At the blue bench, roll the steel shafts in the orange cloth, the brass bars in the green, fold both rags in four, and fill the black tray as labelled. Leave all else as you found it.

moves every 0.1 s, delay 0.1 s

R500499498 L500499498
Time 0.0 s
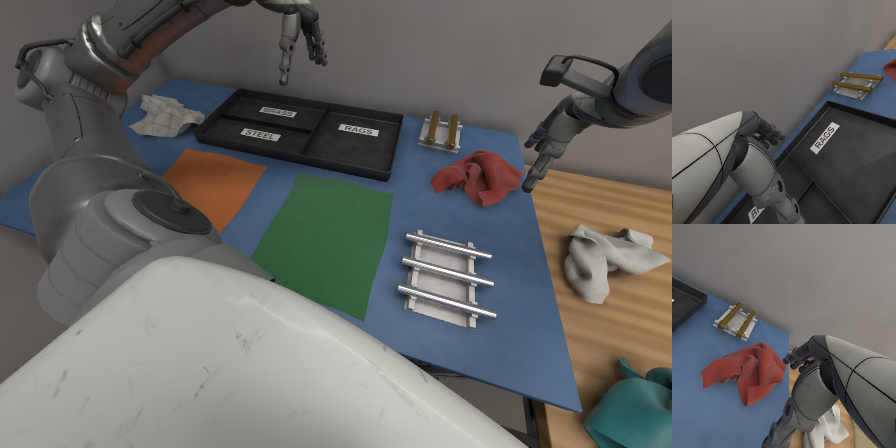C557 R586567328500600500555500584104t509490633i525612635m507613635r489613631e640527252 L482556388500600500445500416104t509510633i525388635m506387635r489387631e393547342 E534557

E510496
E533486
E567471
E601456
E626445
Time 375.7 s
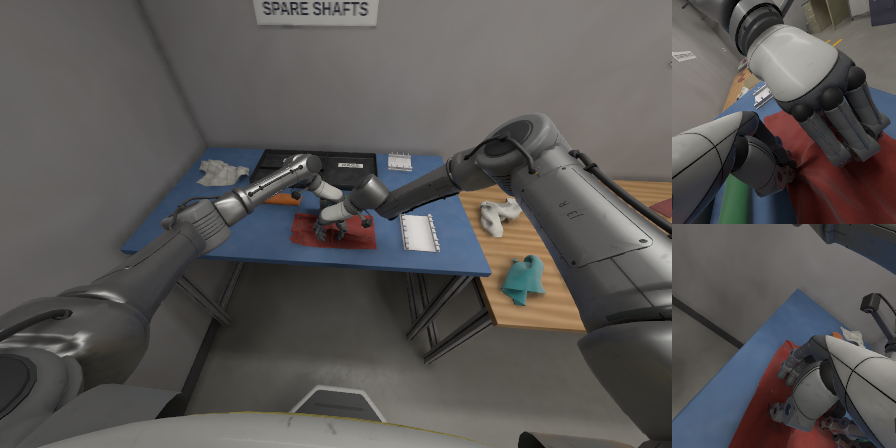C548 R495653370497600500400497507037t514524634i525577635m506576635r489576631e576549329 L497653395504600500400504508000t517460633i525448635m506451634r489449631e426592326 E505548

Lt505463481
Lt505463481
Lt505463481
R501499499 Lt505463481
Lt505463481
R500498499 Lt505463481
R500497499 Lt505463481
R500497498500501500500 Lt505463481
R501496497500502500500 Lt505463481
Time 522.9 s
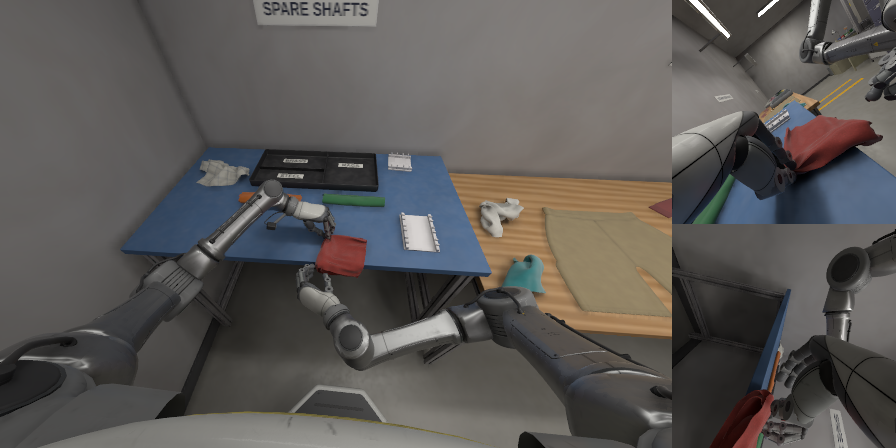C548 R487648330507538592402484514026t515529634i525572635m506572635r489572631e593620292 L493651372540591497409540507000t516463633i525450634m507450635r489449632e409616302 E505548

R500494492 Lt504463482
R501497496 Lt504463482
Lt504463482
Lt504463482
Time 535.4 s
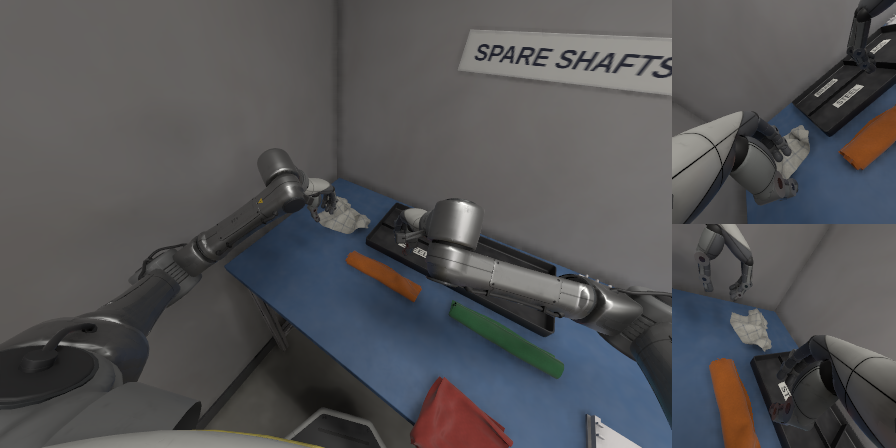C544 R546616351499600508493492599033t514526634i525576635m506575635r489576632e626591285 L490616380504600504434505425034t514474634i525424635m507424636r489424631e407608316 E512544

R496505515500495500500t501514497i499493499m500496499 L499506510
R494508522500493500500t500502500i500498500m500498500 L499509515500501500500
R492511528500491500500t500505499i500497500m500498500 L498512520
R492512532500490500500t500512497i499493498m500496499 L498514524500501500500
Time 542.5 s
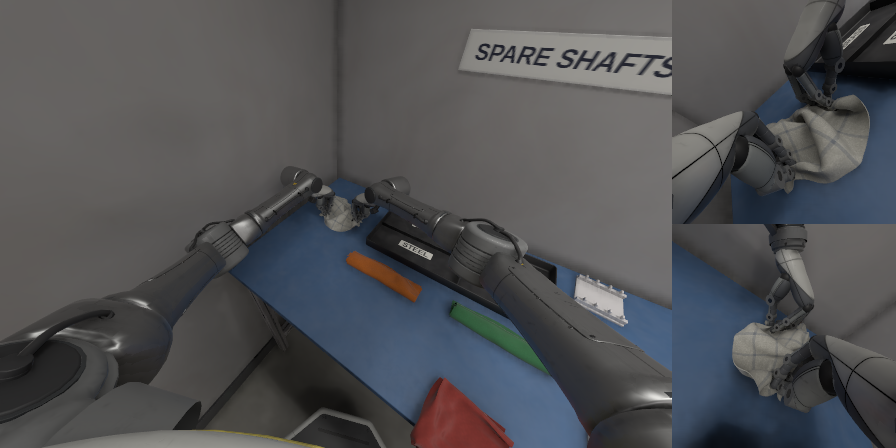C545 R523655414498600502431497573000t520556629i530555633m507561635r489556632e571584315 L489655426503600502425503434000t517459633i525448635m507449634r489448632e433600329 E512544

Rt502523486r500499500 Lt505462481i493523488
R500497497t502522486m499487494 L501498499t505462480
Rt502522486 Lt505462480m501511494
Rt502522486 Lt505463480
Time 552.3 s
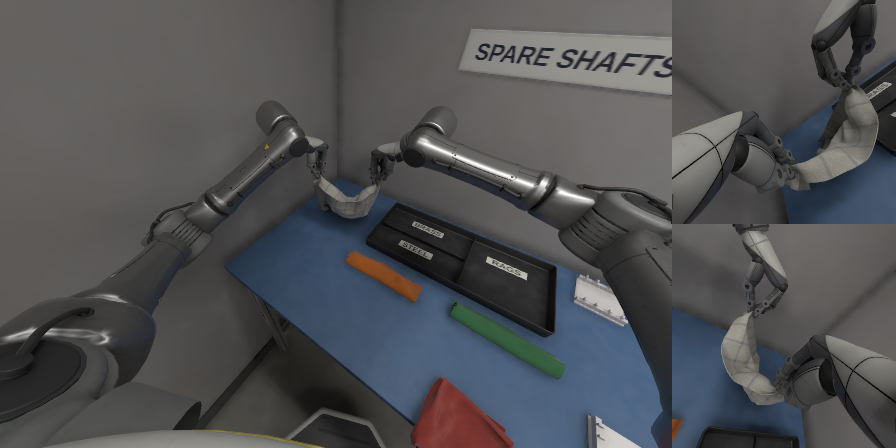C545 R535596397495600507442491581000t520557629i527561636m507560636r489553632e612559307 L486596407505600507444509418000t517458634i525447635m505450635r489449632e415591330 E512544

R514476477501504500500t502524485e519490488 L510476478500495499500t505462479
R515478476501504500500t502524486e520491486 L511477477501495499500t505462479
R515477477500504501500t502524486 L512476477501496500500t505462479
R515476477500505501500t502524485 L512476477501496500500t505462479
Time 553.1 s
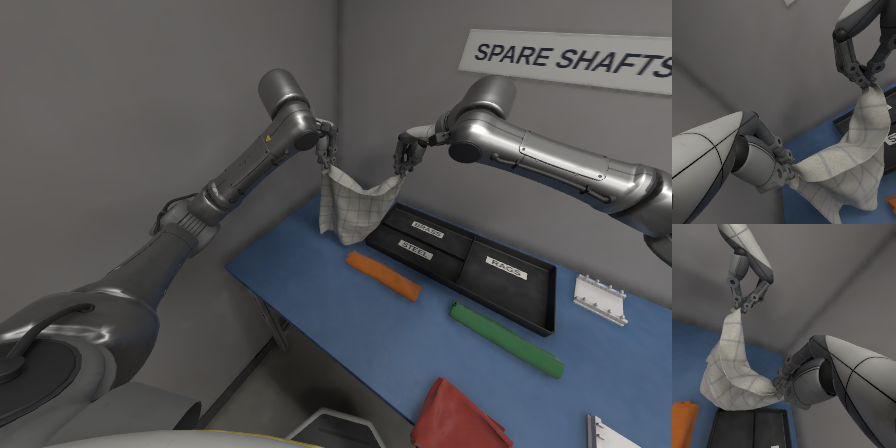C545 R547577380495599511453488587000t520557629i527561636m505558636r489553632e628551295 L495577390506599511456512411000t517458634i525447635m505450635r489449632e420586334 E512544

R513479479500504501500t502524485 L510478480501496500500t505463479e502478509
R511481481500504501500t502524485 L508481482500496500500t505463479e497474508
R509484484t502524485 L506484484500497499500t505462479e496476506
R507487487500502500500t502524485 L505487487500498499500t505463480e497481505
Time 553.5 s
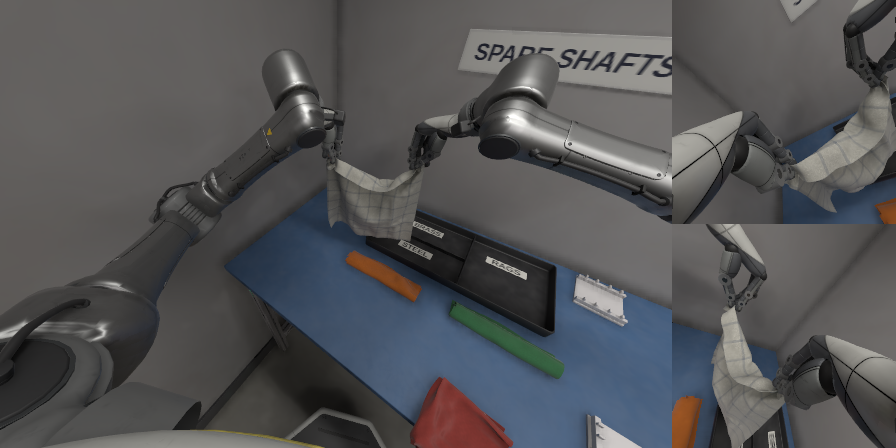C545 R551570373494599512458486590000t520557629i527561636m505558635r489553632e632547290 L499570383505599513461514409000t517458634i525447635m505450635r489449632e420580336 E512544

R505491490500502500500t502524485 L504490490500498500500t505463480e498485504
R503493494t502524485 L502493494t505463480e498487503
R502495496t502524485 L501495496t505463480e498490502
Rt502524485 Lt505463480e497497500
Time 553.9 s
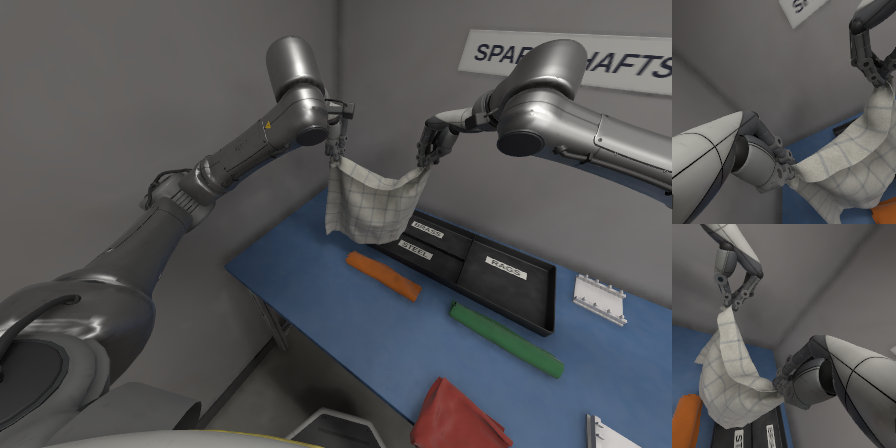C544 R554566369494599513460486591000t520557629i527561636m505558635r489553632e635545287 L501566380505599513464514408000t517458634i525447635m505450635r489449632e419572338 E512544

Rt502524485 L500499498t505463480
Rt502524485 Lt505463480
Rt502524485 Lt505463480
Rt502524485 Lt505463480
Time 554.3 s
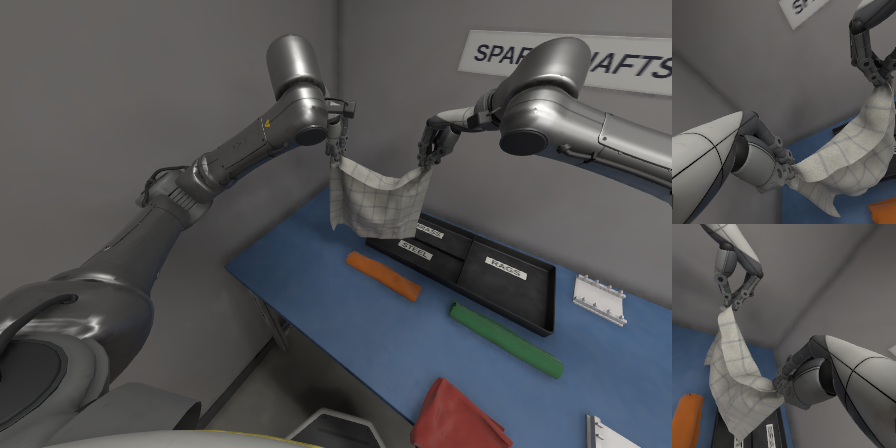C545 R554566369494599513460486591000t520557629i527561636m505558635r489553632e635545287 L501566379505599513464514408000t517458634i525447635m505450635r489449632e418571338 E512544

Rt502524485 Lt505463480
R498499499t502524485 L499499499t505463480
R498499500t502524485 L498499499t505463480
Rt502524485 Lt505463480
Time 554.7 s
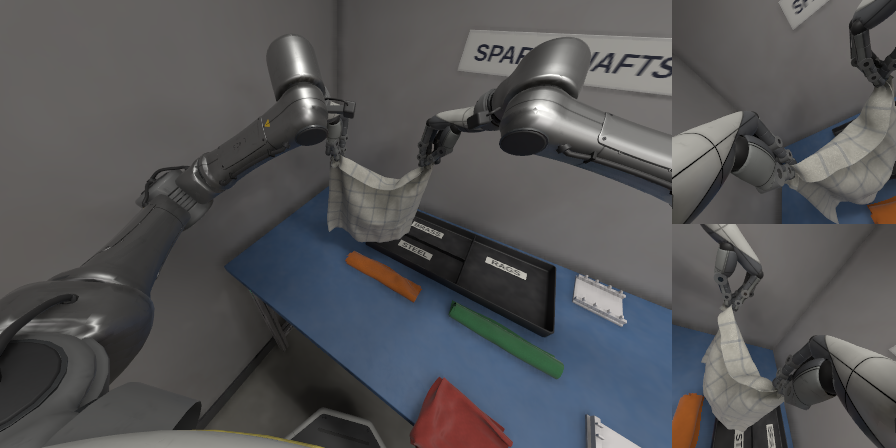C545 R554566369494599513460486591000t520557629i527561636m505558635r489553632e635545287 L501566379505599513464514408000t517458634i525447635m505450635r489449632e418571338 E512544

Rt502524485 Lt505463480
Rt502524485 Lt505463480
Rt502524485 Lt505463480
Rt502524485 Lt505463480
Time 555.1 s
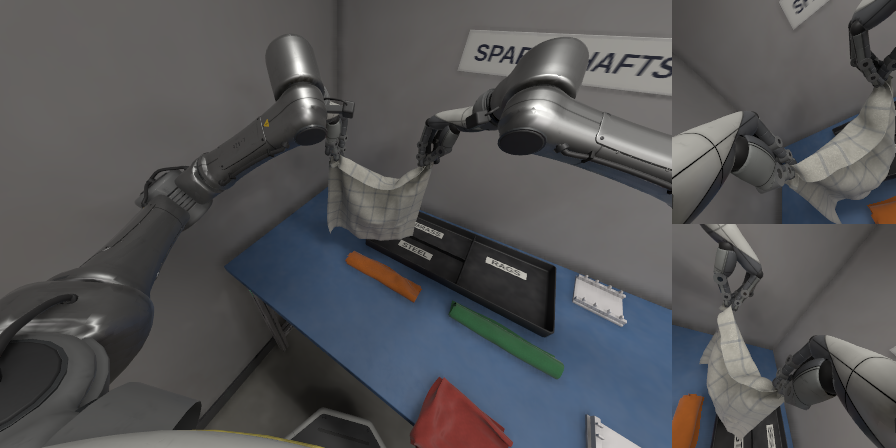C545 R554566369494599513460486591000t520557629i527561636m505558635r489553632e635545287 L501566379505599513464514408000t517458634i525447635m505450635r489449632e418572338 E512544

Rt502524485 Lt505463480
Rt502524485 Lt505463480
Rt502524485 Lt505463480
Rt502524485 Lt505463480
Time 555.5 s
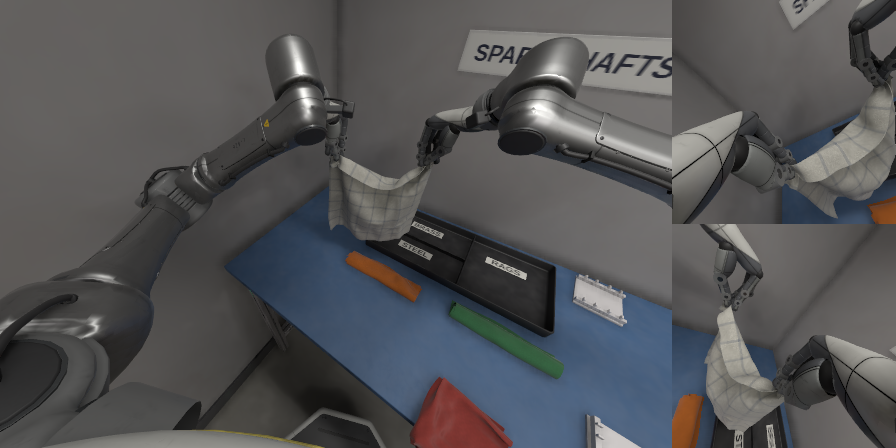C545 R554566369494599513460486591000t520557629i527561636m505558635r489553632e635545287 L501566379505599513464514408000t517458634i525447635m505450635r489449632e418572338 E512544

Rt502524485 Lt505463480
Rt502524485 Lt505463480
Rt502524485 Lt505463480
Rt502524485 Lt505463480
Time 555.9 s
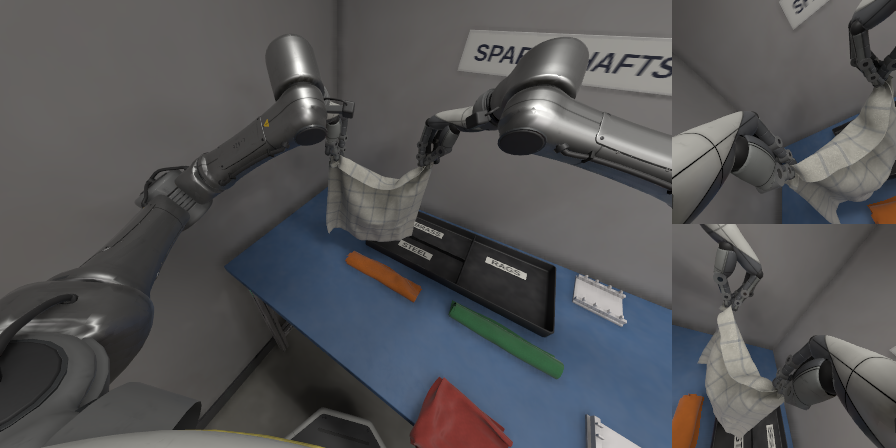C545 R554566369494599513460486591000t520557629i527561636m505558635r489553632e635545287 L501566379505599513464514408000t517458634i525447635m505450635r489449632e418572338 E512544

Rt502524485 Lt505463480
Rt502524485 Lt505463480 B496501496
Rt502524485 Lt505463480 B486502488
Rt502524485 Lt505463480 B473504476
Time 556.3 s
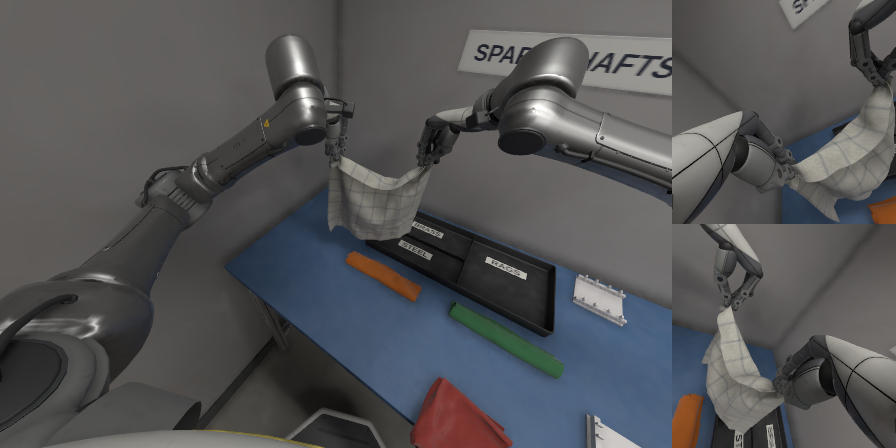C545 R554566369494599512460486591000t520557629i527561636m505558635r489553632e635545284 L501566379505599512464513408000t517458634i525447635m505450635r489449632e418571336 E512544

Rt502524485 Lt505463480 B461507464
Rt502524485 Lt505463480 B451510454
Rt502524485 Lt505463480 B443511447
Rt502524485 Lt505463480 B437513442
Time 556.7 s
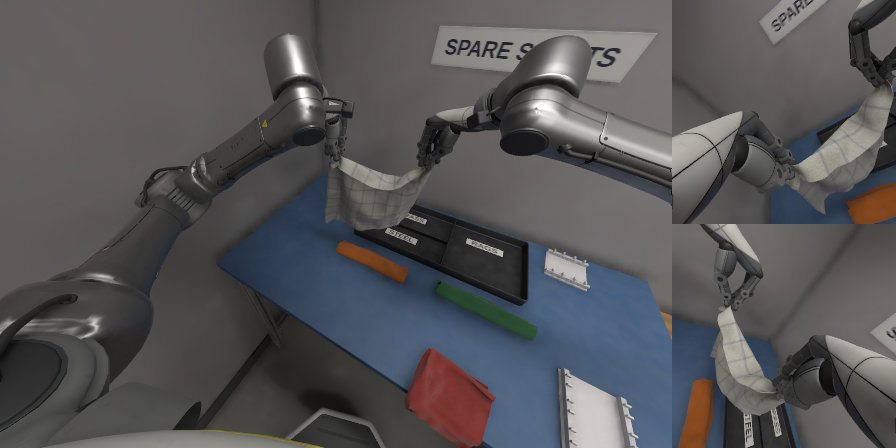C545 R554565368494599513460486591000t520557629i527561636m505558635r489553632e635544280 L500566378505599513464514408000t517457634i525447635m505450635r489449632e419571336 E512544

Rt502524485 Lt505463480 B433514439
Rt502524485 Lt505463480 B433514438
Rt502524485 Lt505463480 B436513440
Rt502524485 Lt505463480 B441512445
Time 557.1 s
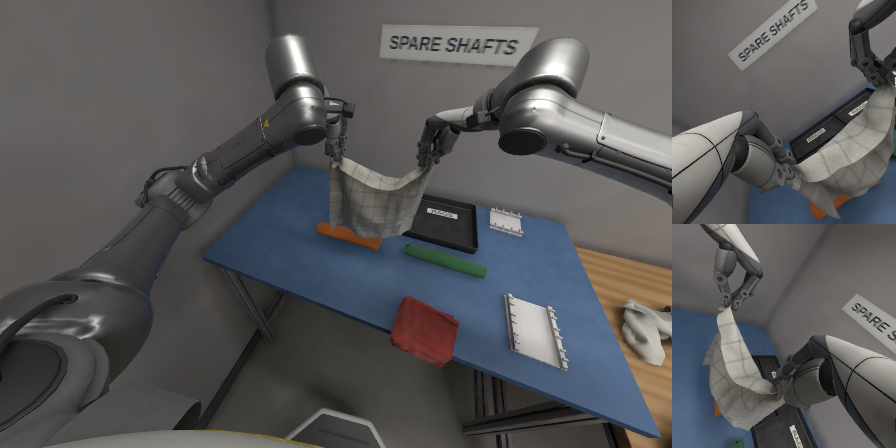C544 R554566369494599513460486591000t520557629i527561636m505558635r489553632e635545282 L501566379505599513464514408000t517457634i526447635m505450635r489449632e419571337 E512544

Rt502524485 Lt505463480 B449510453
Rt502524485 Lt505463480 B459507462
Rt502524485 L499501502500500499500t505463480 B471505473
Rt502524485 Lt505463480 B483503484
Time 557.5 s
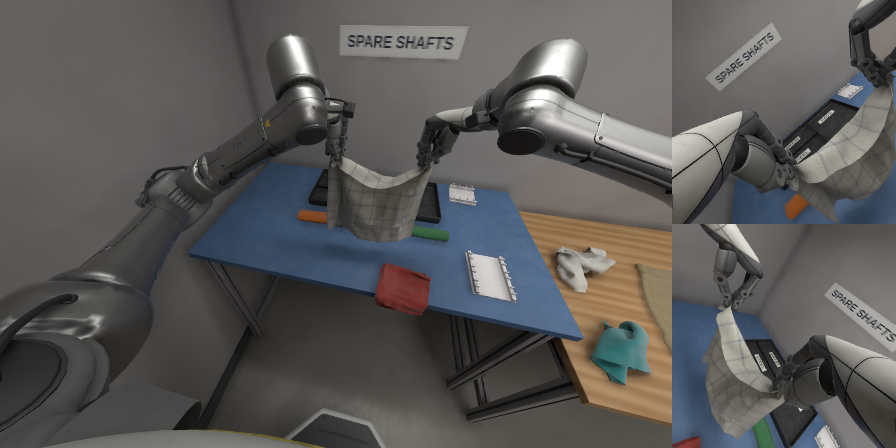C544 R554565370494599513460486591000t520557629i527561636m505557635r489553632e635545289 L501565380505599513464514408000t517457634i526447635m505450635r489449632e418572340 E512544

Rt502524485 Lt505463480
Rt502524485 Lt505463480
Rt502524485 Lt505463480
Rt502524485 Lt505463480
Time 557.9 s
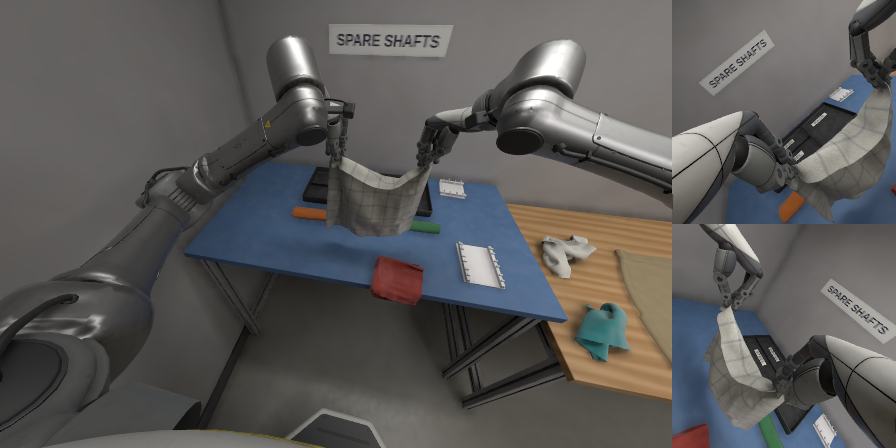C545 R554566370494599512460486591000t520557629i527561636m505557635r489553632e635545287 L501566380505599513464514408000t517457634i526446636m505450635r489449632e418572338 E512544

Rt502524485 Lt505463480
Rt502524485 Lt505463480
Rt502524485 Lt505463480
Rt502524485 Lt505463480
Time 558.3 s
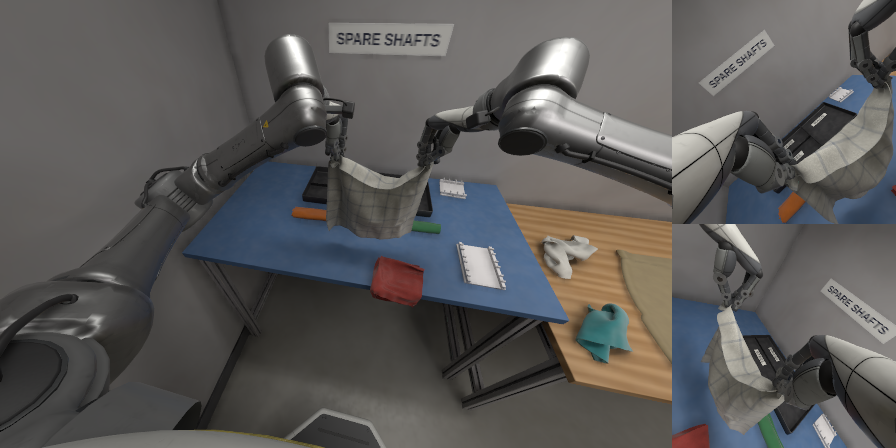C544 R554565369494599513460486591000t520557629i527561636m505557635r489553632e635545288 L501566379506599513464514408000t517457634i526446636m505449635r489449632e418572338 E512544

Rt502524485 Lt505463480
Rt502524485 Lt505463480
Rt502524485 Lt505463480
Rt502524485 Lt505463480
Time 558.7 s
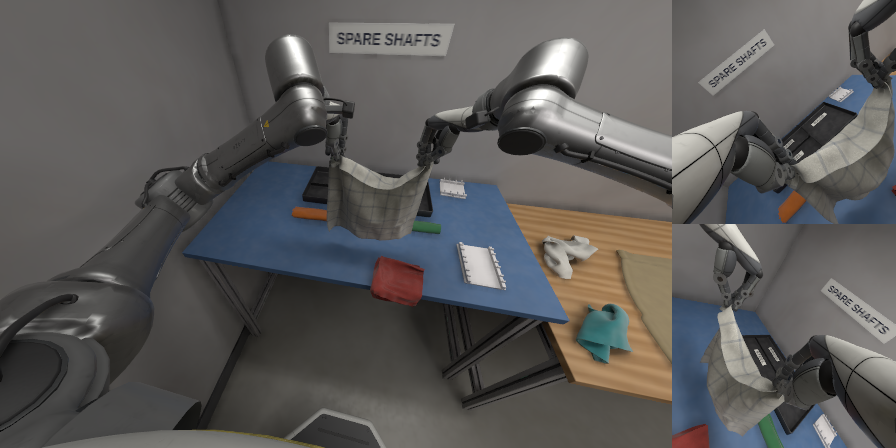C545 R554566369494599512460486591000t520557629i527561636m505557635r489553632e635545287 L501566379505599513464514408000t517457634i526446636m505449635r489449632e418572338 E512544

Rt502524485 Lt505463480 E500502
Rt502524485 Lt505463480 E500507
Rt502524485 Lt505463480 E500509
Rt502524485 Lt505463480
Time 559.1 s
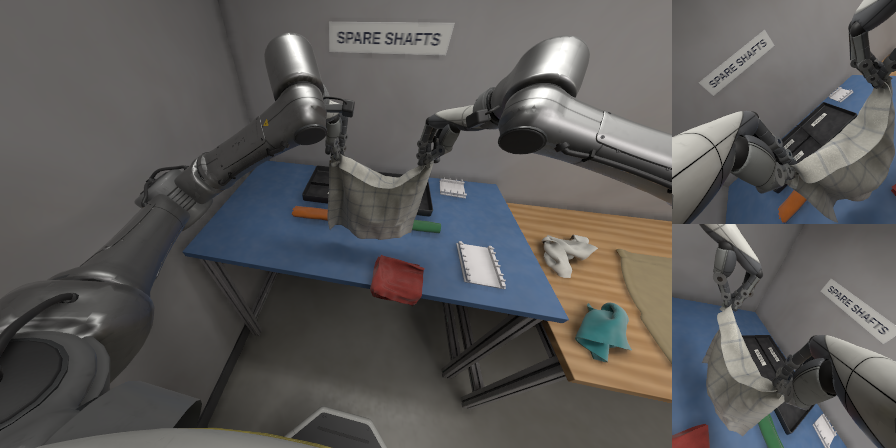C545 R554565369494599513460486591000t520557629i527561636m505557635r489553632e635545288 L501566380506599513464514408000t517458634i525447636m505449635r489449632e418572338 E512545

Rt502524485 Lt505463480
Rt502524485 Lt505463480
Rt502524485 Lt505463480
Rt502524485 Lt505463480
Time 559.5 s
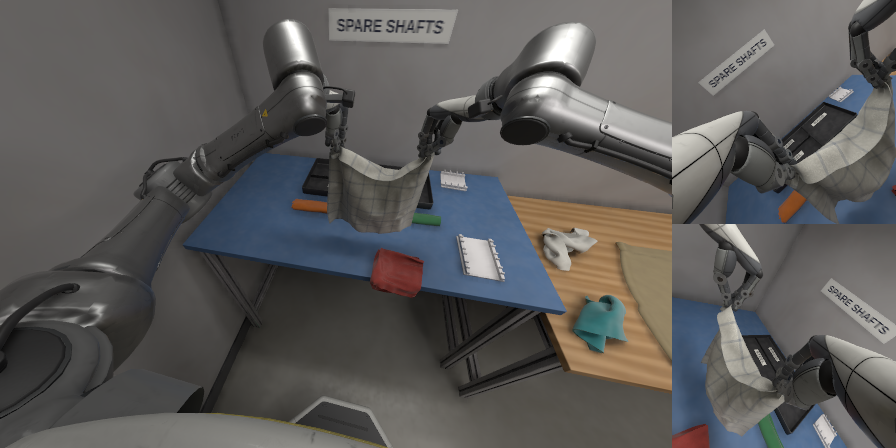C546 R554565369494599513460486591000t520557629i527561636m505557635r489553632e635544288 L501565380506599513464514408000t517457634i526447636m505449635r489449632e418571338 E512546

Rt502524485 Lt505463480
Rt502524485 Lt505463480
Rt502524485 Lt505463480
Rt502524485 Lt505463480
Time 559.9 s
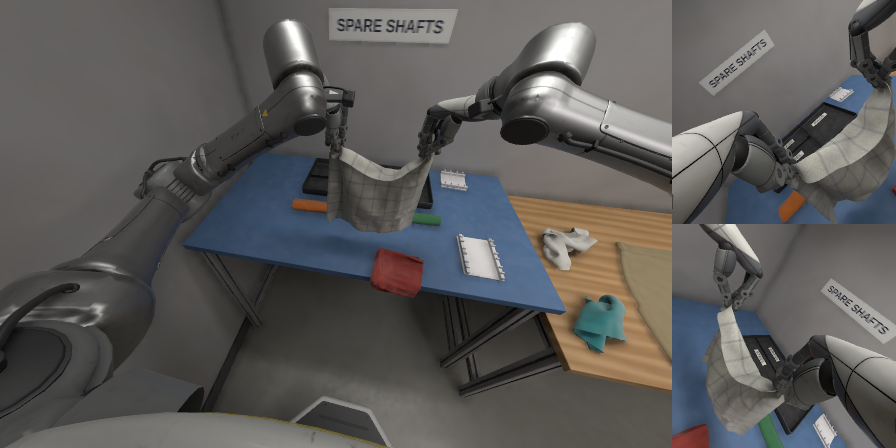C546 R554565369494599513460486591000t520557629i527561636m505557635r489553632e635544288 L501565380506599513464514408000t517457634i526446636m505449635r489449632e418571338 E512546

Rt502524485 Lt505463480
Rt502524485 Lt505463480
Rt502524485 Lt505463480
Rt502524485 Lt505463480
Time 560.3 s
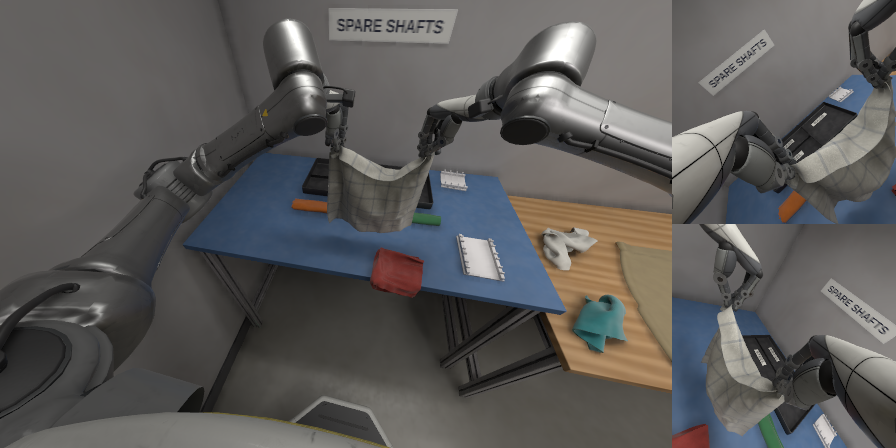C546 R554565369494599513460486591000t520557629i527561636m505557635r489553632e635544288 L501565380505599513464514408000t517457634i526446636m505449635r489449632e418571338 E512546

Rt502524485 Lt505463480
Rt502524485 Lt505463480
Rt502524485 Lt505463480
Rt502524485 Lt505463480
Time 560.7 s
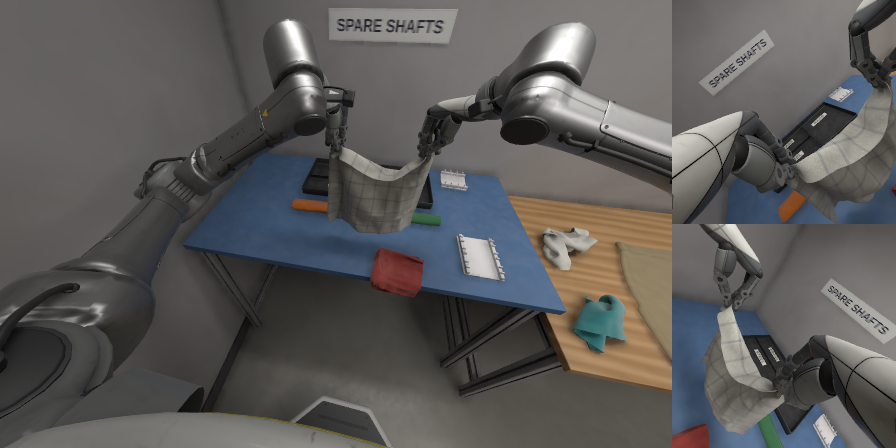C546 R554565369494599513460486591000t520557629i527561636m505557635r489553632e635544288 L501565380505599513464514408000t517457634i526446636m505449635r489449632e418571338 E512546

Rt502524485 Lt505463480
Rt502524485 Lt505463480
Rt502524485 Lt505463480
Rt502524485 Lt505463480
Rt502524485 Lt505463480
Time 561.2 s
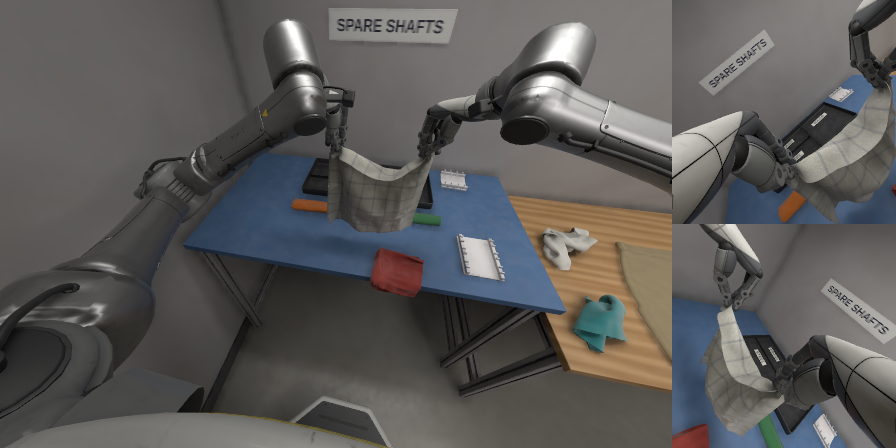C546 R554565369494599513460486591000t520557629i527561636m505557635r489553632e635544288 L501565380505599513464514408000t517457634i526446636m505449635r489449632e418571338 E512546

Rt502524485 Lt505463480
Rt502524485 Lt505463480
Rt502524485 Lt505463480 B497501500
Rt502524485 Lt505463480 B487505500
Rt502524485 Lt505463480 B473510500
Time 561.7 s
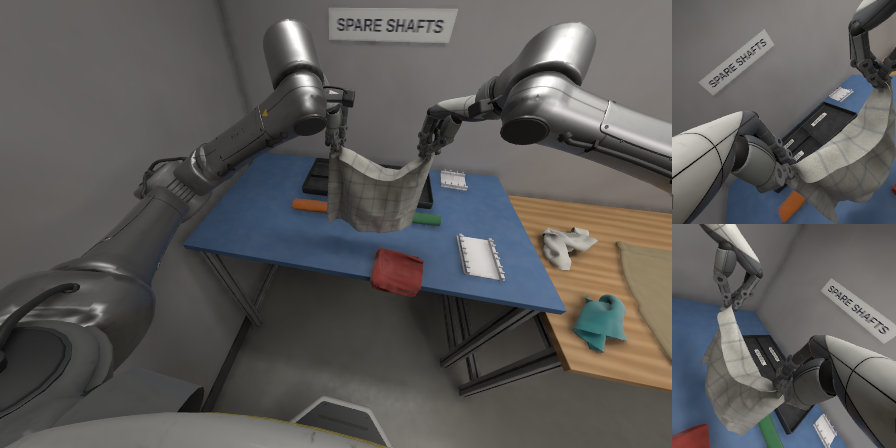C547 R554566369494599512460486591000t520557629i527561636m505557635r489553632e634544286 L501566379505599512464513408000t517457634i526446636m505449635r489449632e417571337 E512546

Rt502524485 Lt505463480 B461515500
Rt502524485 Lt505463480 B457516500
Rt502524485 Lt505463480 B463514500
Rt502524485 Lt505463480 B477509500
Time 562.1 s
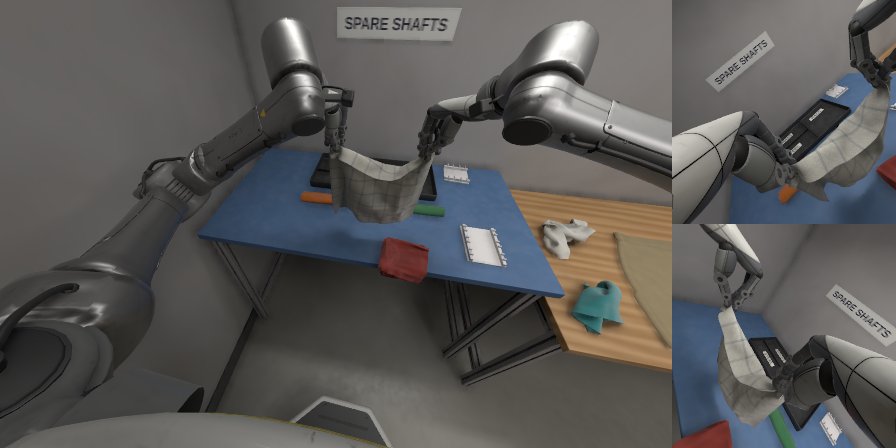C546 R554564369494599513460486590000t520557629i527561636m505557635r489553632e637544290 L501564379506599513464514408000t517457634i526446636m505449635r489449632e419571341 E512546

Rt502524485 Lt505463480
Rt502524485 Lt505463480
Rt502524485 Lt505463480
Rt502524485 Lt505463480
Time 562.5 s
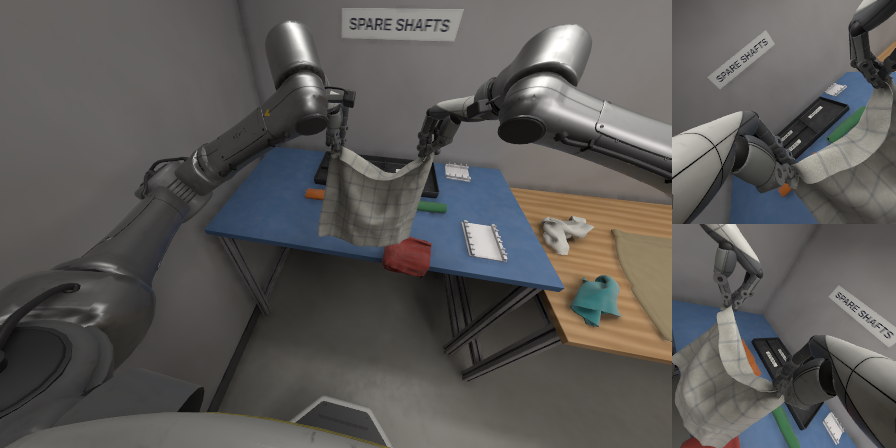C547 R554566370494599512460487591000t520557629i527561636m505557635r489553632e634544287 L501566380505599512464513408000t517457634i526446636m505449635r489449632e417571337 E512546

Rt502524485 Lt505463480
Rt502524485 Lt505463480
Rt502524485 Lt505463480
Rt502524485 Lt505463480
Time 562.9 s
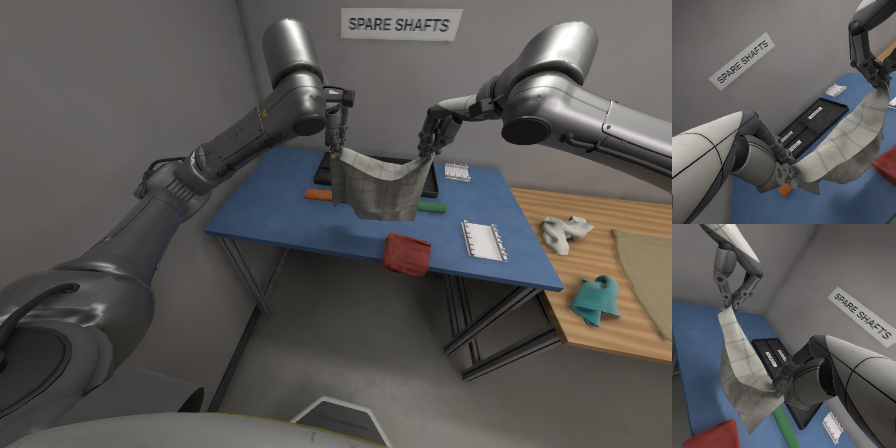C546 R554565369494599513460486591000t520557629i527561636m505557635r489553632e636544289 L501565380506599513464514408000t517457634i526446636m505449635r489449632e418571339 E512546

Rt502524485 Lt505463480
Rt502524485 Lt505463480
Rt502524485 Lt505463480
Rt502524485 Lt505463480
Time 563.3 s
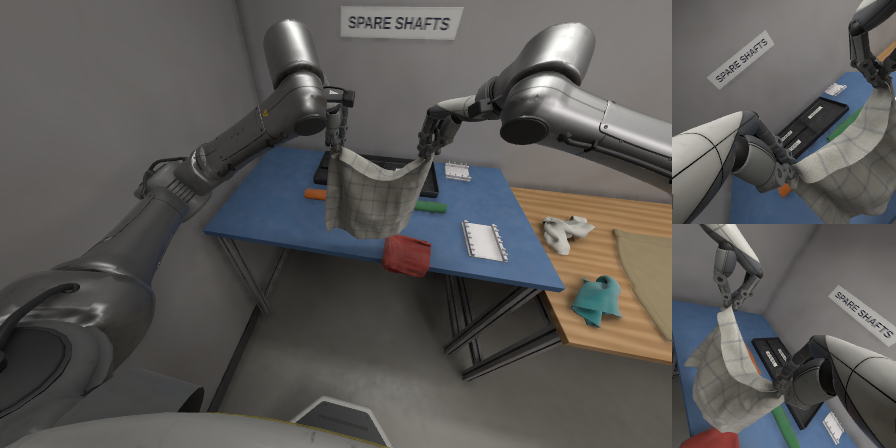C546 R554565369494599512460486591000t520557629i527561636m505557635r489553632e635544287 L501565380505599513464514408000t517457634i526446636m505449635r489449632e418571338 E512546

Rt502524485 Lt505463480
Rt502524485 Lt505463480
R499500500t502524485 L499500500t505463480
R498500500t502524485 L497500500t505463480e493495499
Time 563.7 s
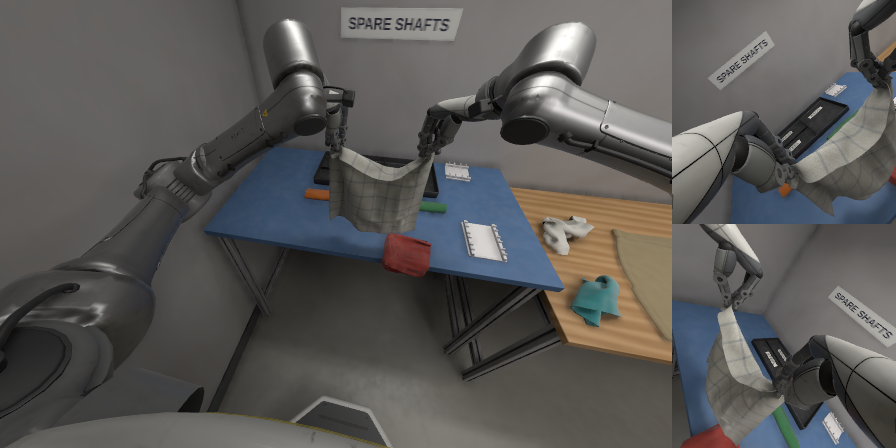C546 R554565369494599513460486591000t520557629i527561636m505557635r489553632e635544288 L501565380505599513464514408000t517457634i526446636m505449635r489449632e418571338 E512546

R495500499t502524485 L494500499t505463480e488492498
R492501499501501499500t502524485 L491501499501500500500t505463480e485492497
R489502499t502524485 L487502500t505463480e484498495
R487503500501501499500t502524485 L485503501t505463480
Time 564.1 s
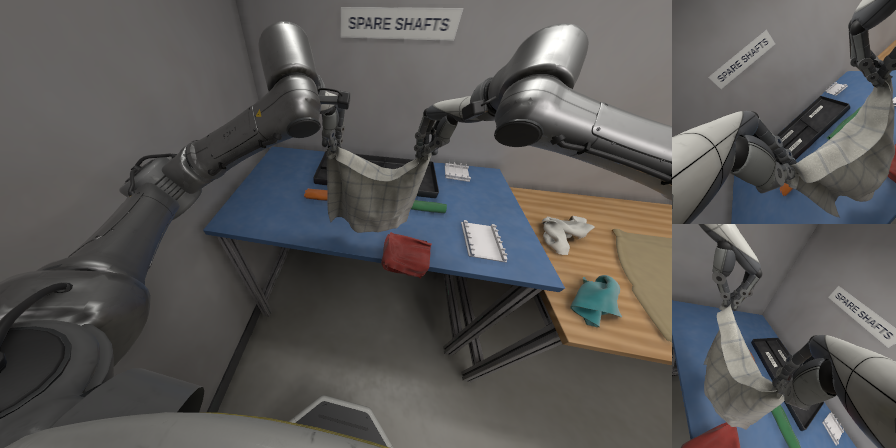C546 R551566370495599513461486591000t520557629i527561636m505557635r489553632e633545290 L498566380505599514464515408000t517457634i526446636m505449635r489449632e412568337 E512546

R485504501501500499500t502524485 L482503501501501500500t505463480
R482505501501500498500t502524485 L480505501t505463480
R480505501502501498500t502524485 L477505502502500500500t505463480
R478505500502502498500t502524485 L474506502t505463480
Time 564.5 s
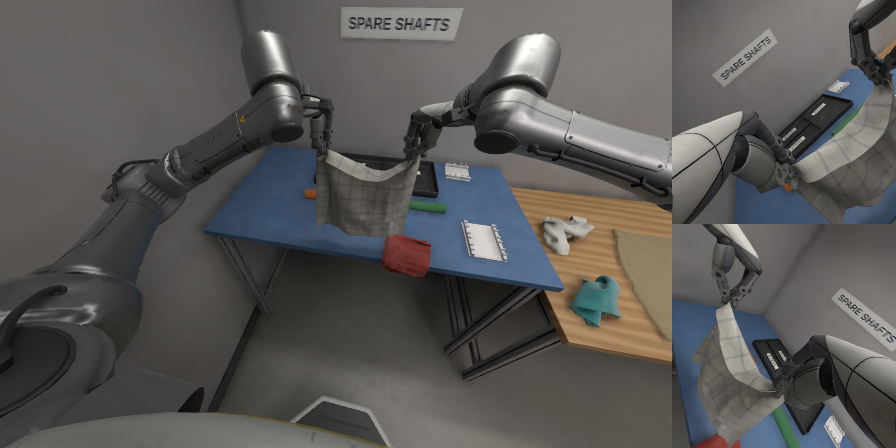C546 R544568370497599515461485591000t520557629i527561636m505557635r489553632e629546294 L490568381505599515463516408000t517457634i526446636m505449635r489449632e404570333 E512546

R477507500502501498500t502524485 L473506502502501501500t505463480
R477506501502501498500t502524485 L473505502t505463480
R478507501t502524485 L474506502502501500500t505463480
R478506501502501499500t502524485 L474506502t505463480
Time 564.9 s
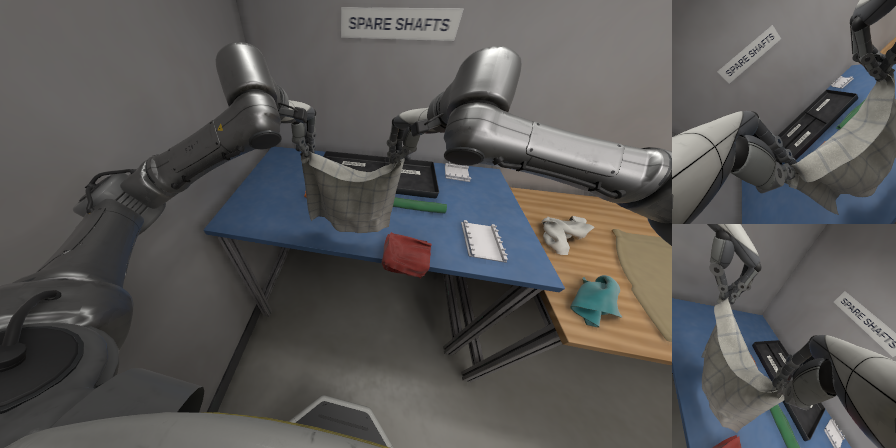C546 R535571371500599517462484591000t520557629i527561636m505557635r489553632e623548301 L479571383505598517462518409000t517457634i526446636m505449635r489449632e395573327 E512546

R479506501502501498500t502524485 L475506502501500501500t505463480
R480505501502501498500t502524485 L477505502501500501500t505463480
R483505500t502524485 L480504502502500501500t505463480
R486504500501501499500t502524485 L483504501t505463480
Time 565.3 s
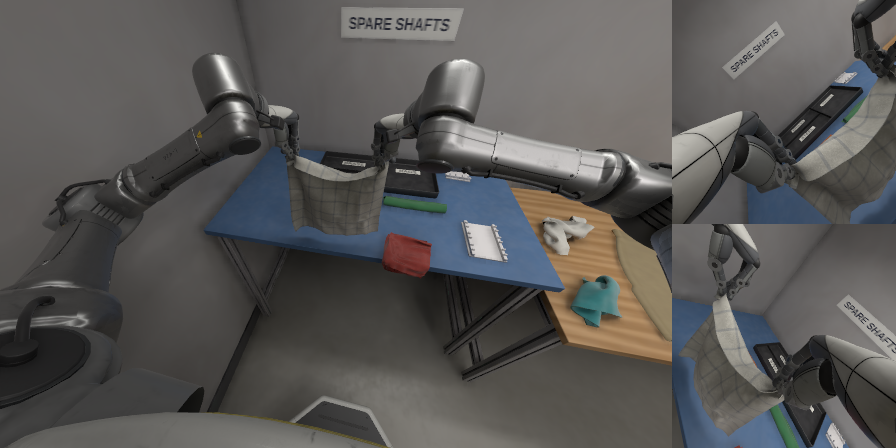C546 R528573372502598519463483591000t520557629i527561636m505557635r489553632e617550305 L470573384504598519462519410000t517457634i526446636m505449635r489449632e389574322 E512546

R489503500501501499500t502524485 L487503500t505463480
R491502500501501499500t502524485 L489502500501501500500t505463480
R494501499t502524485 L492501500t505463480
R496501499t502524485 L496500499t505463480
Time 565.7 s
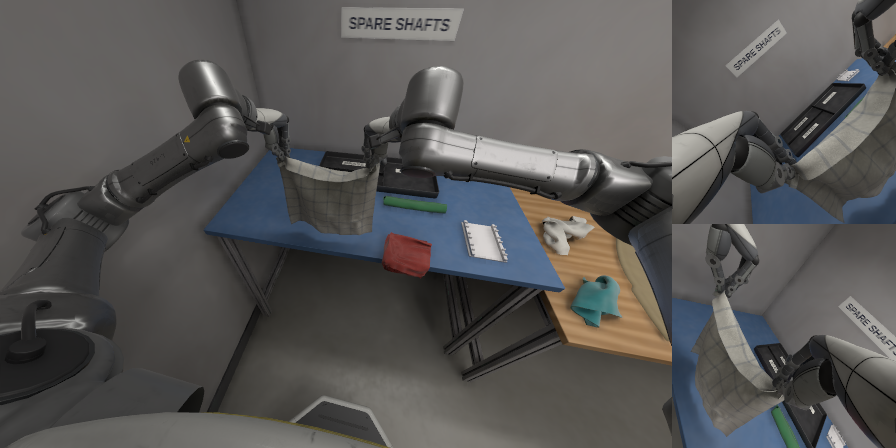C546 R523575373504598520464483592000t520557629i527561636m505557635r489553632e612551308 L464575385504598520461520410000t517457634i526446636m505449635r489449632e383575317 E512546

R499500498501500500500t502524485 Lt505463480
Rt502524485 L500499498t505463480
Rt502524485 Lt505463480
R501499499t502524485 Lt505463480
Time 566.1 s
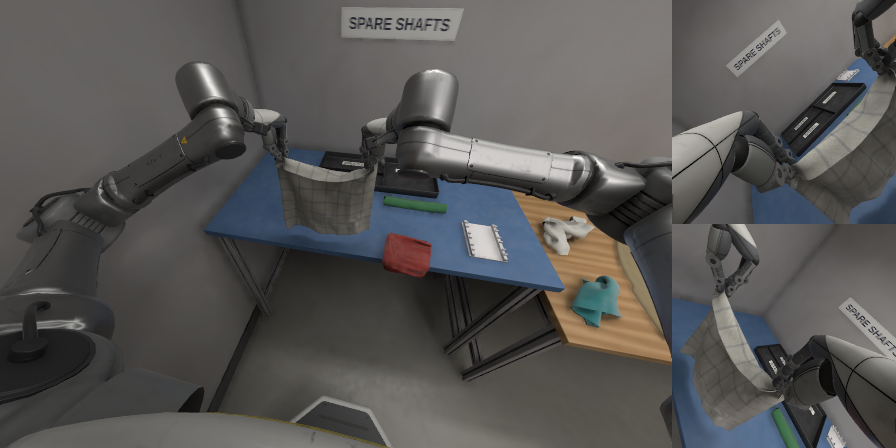C546 R523575373504598521464482592000t520557629i527561636m505557635r489553632e612551308 L463575384504598520461520410000t517457634i526446636m505449635r489449632e382575316 E512546

Rt502524485 Lt505463480
Rt502524485 Lt505463480
R501499498t502524485 Lt505463480
R502499497t502524485 L502498498t505463480
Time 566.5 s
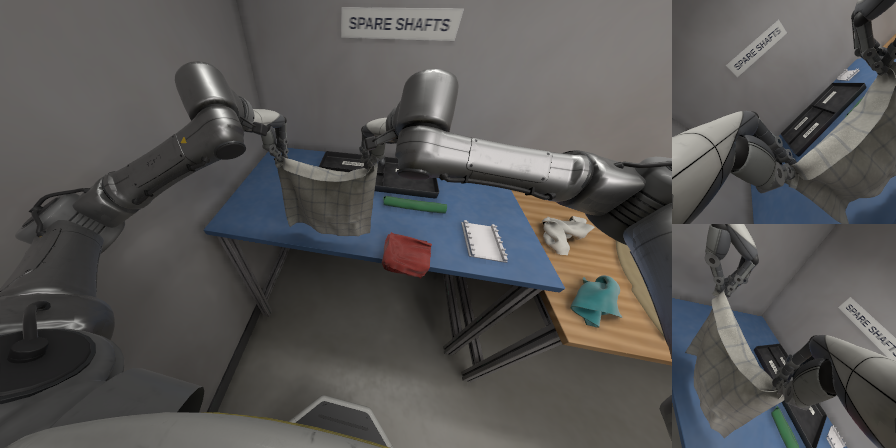C546 R523575373504598521464482592000t520557629i527561636m505557635r489553632e612551309 L463575385504598520461520410000t517457634i526446636m505449635r489449632e382575316 E512546

Rt502524485 Lt505463480
Rt502524485 Lt505463480
Rt502524485 Lt505463480
Rt502524485 Lt505463480
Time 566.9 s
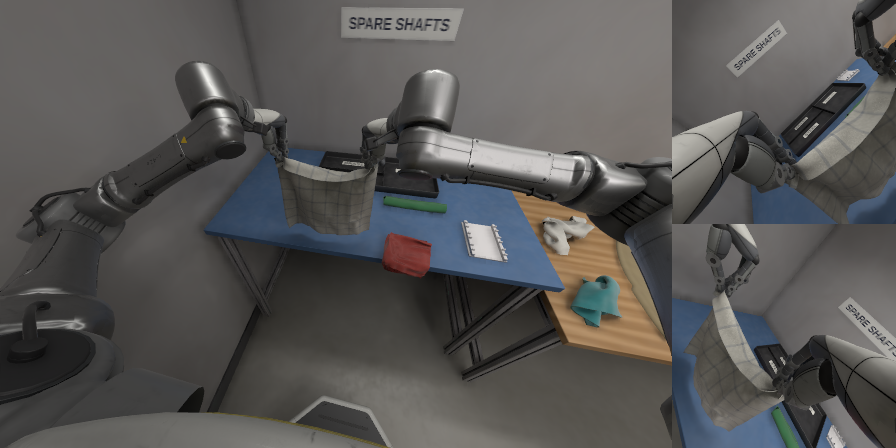C546 R523575373504598521464482592000t520557629i527561636m505557635r489553632e612551308 L463575384504598520461520410000t517457634i526446636m505449635r489449632e382575316 E512546

Rt502524485 Lt505463480
Rt502524485 Lt505463480
Rt502524485 Lt505463480
Rt502524485 Lt505463480
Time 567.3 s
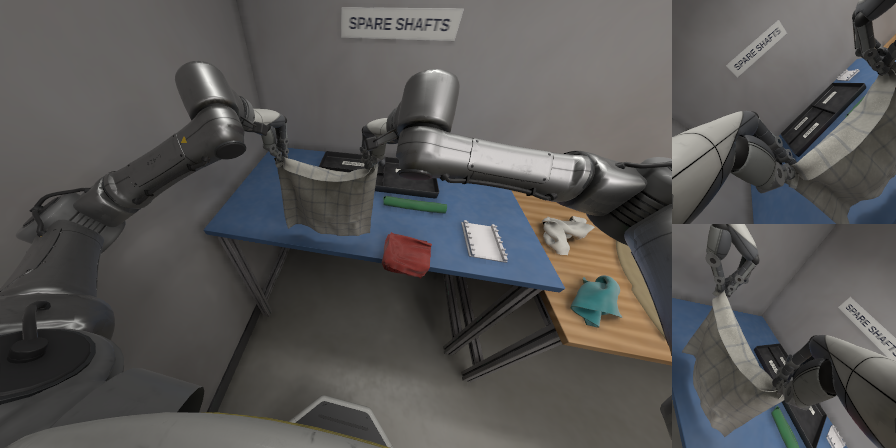C546 R523575373504598521464482592000t520557629i527561636m505557635r489553632e612551308 L463575384504598520461520410000t517457634i526446636m505449635r489449632e382575316 E512546

Rt502524485 Lt505463480
Rt502524485 Lt505463480
Rt502524485 Lt505463480
Rt502524485 Lt505463480
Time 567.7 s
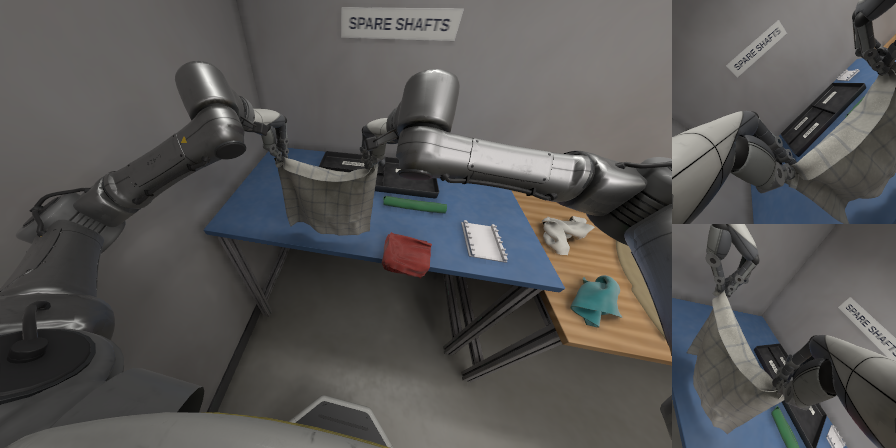C546 R523575373504598521464482592000t520557629i527561636m505557635r489553632e612551308 L463575384504598520461520410000t517457634i526446636m505449635r489449632e382575316 E512546

Rt502524485 Lt505463480
Rt502524485 Lt505463480
Rt502524485 Lt505463480
Rt502524485 Lt505463480
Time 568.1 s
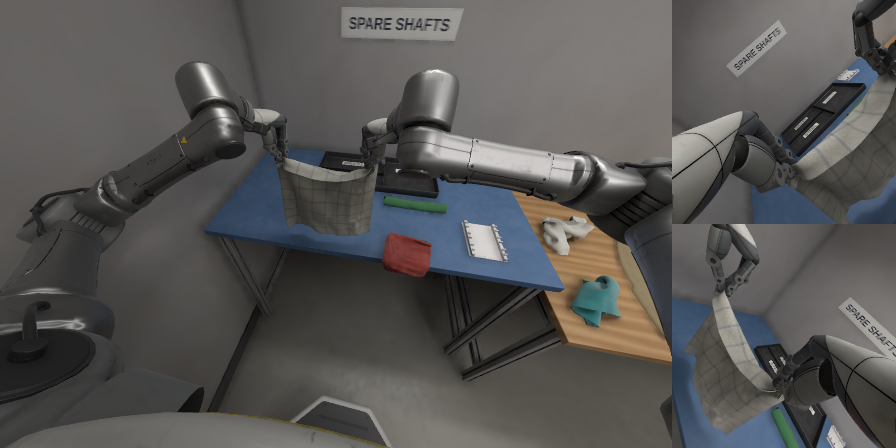C546 R523575373504598521464482592000t520557629i527561636m505557635r489553632e612551308 L463575384504598520461520410000t517457634i526446636m505449635r489449632e382575316 E512546

Rt502524485 Lt505463480
Rt502524485 Lt505463480
Rt502524485 Lt505463480
Rt502524485 Lt505463480
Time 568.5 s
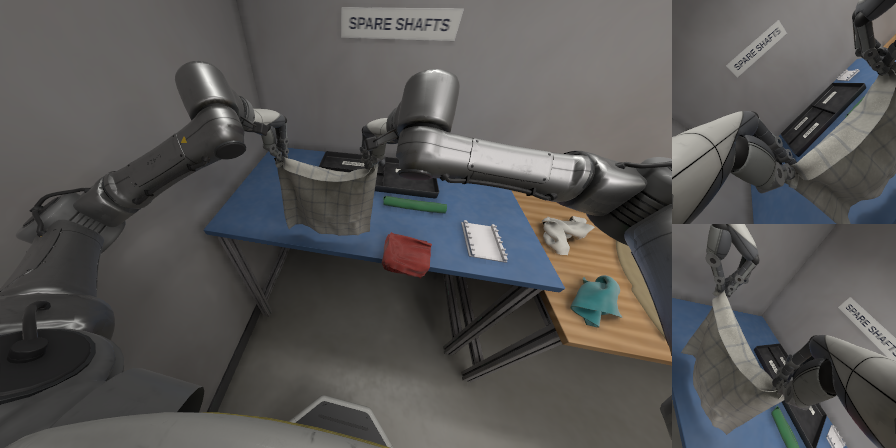C546 R523575373504598521464482592000t520557629i527561636m505557635r489553632e612551308 L463575384504598520461520410000t517457634i526446636m505449635r489449632e382575316 E512546

Rt502524485 Lt505463480
Rt502524485 Lt505463480
Rt502524485 Lt505463480
Rt502524485 Lt505463480
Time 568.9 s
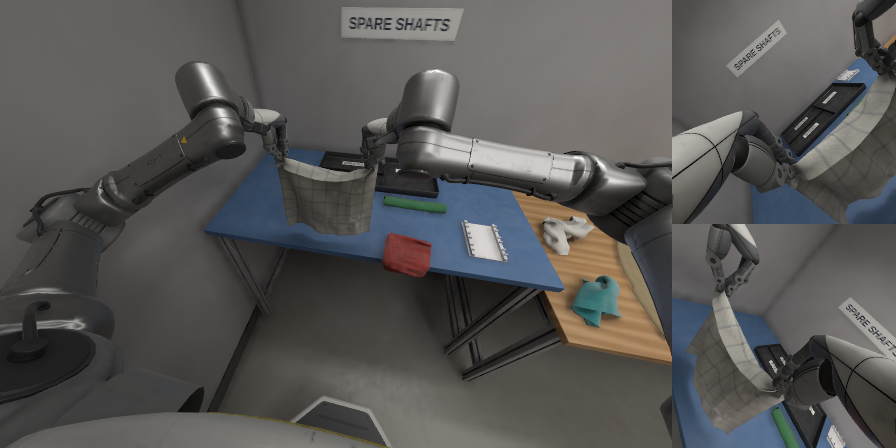C546 R523575373504598521464482592000t520557629i527561636m505557635r489553632e612551308 L463575384504598520461520410000t517457634i526446636m505449635r489449632e382575316 E512546

Rt502524485 Lt505463480
Rt502524485 Lt505463480
Rt502524485 Lt505463480
Rt502524485 Lt505463480e510513504
Rt502524485 Lt505463480e522530507
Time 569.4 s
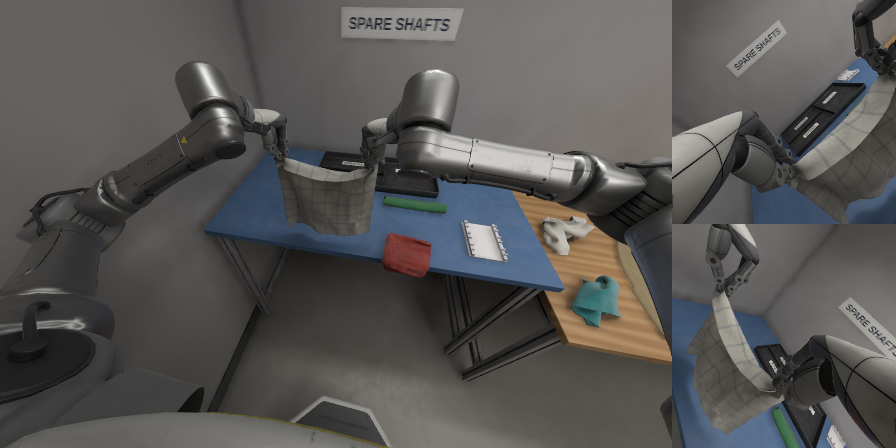C546 R523575373504598521464482592000t520557629i527561636m505557635r489553632e612551308 L463575384504598520461520410000t517457634i526446636m505449635r489449632e383576317 E512546

Rt502524485 L502499499t505463480e533543509
Rt502524485 Lt505463480e540543510
Rt502524485 Lt505463480e544541509
Rt502524485 Lt505463480e547537508
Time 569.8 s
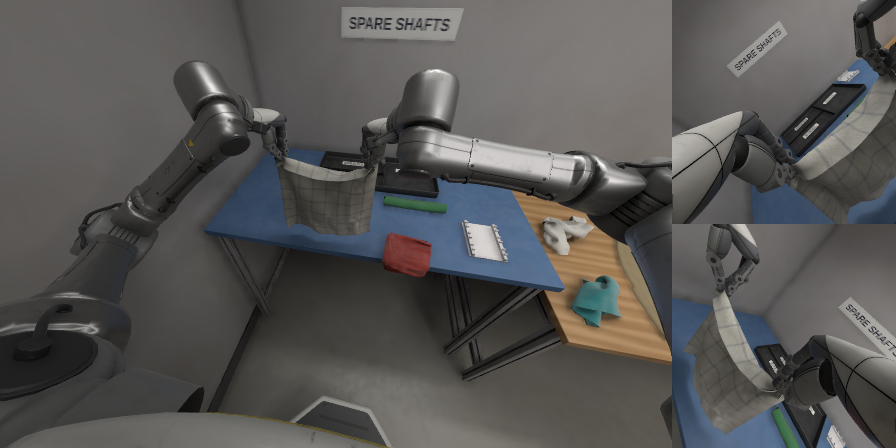C546 R523575373504598521464482592000t520557629i527561636m505557635r489553632e612551308 L463575385505598520461521410000t517457634i526446636m505449635r489449632e398593320 E512546

Rt502524485 Lt505463480e550534507
Rt502524485 Lt505463480e553529506
Rt502524485 Lt505463480e554524505
Rt502524485 Lt505463480e554519504
